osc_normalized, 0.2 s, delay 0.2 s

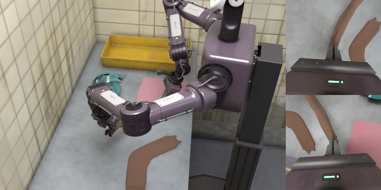R 311 -70 132, 36 17 -92, 42 -91 0, 3. L 489 164 130, -8 -39 -92, -98 18 0, 4. Base. Camera 30 1236 1266, 22 -74 -64, -96 -28 0

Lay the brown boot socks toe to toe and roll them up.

[0.000, 0.000, 0.000, 0.000, 0.000, 0.000, 1.00, 0.000, 0.000, 0.000, 0.000, 0.000, 0.000, 1.00, -0.012, 0.000, 0.176]
